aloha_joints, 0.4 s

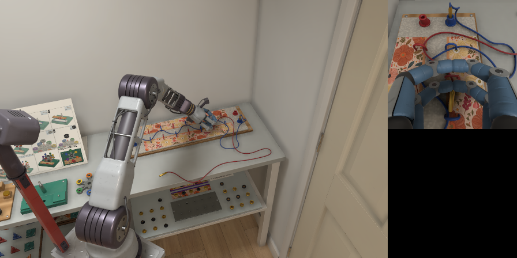R joints -14 51 85 110 -41 23, 1042 34 49, 50 -50 -71, -70 -72 2, 0, tips 18 -4 131, 18 5 131, -18 6 132, -18 -6 132. Torso joints 376. Camera -12 -548 1082, 62 41 -66, 51 -86 -5
[-0.251, 0.891, 1.492, 1.925, -0.708, 0.397, 0.00, 0.018, -0.004, 0.131, 0.018, 0.005, 0.131, -0.018, 0.006, 0.132, -0.018, -0.006, 0.132, 0.376]

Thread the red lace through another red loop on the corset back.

[-0.281, 0.932, 1.323, 2.063, -0.782, 0.239, 0.00, 0.018, 0.017, 0.111, 0.018, -0.027, 0.100, -0.018, -0.027, 0.099, -0.018, 0.028, 0.099, 0.376]
